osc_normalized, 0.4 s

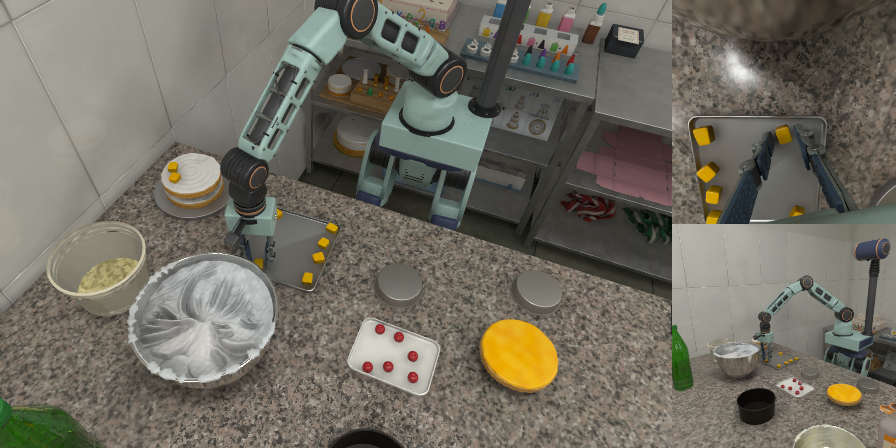R 552 -240 899, -1 0 -100, 31 -95 0, 36. Base. Camera 1096 137 1784, -61 -22 -76, -37 93 3

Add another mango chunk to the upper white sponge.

[0.000, -0.005, -0.006, 0.000, 0.000, 0.000, 0.75, 0.000, 0.000, 0.000]
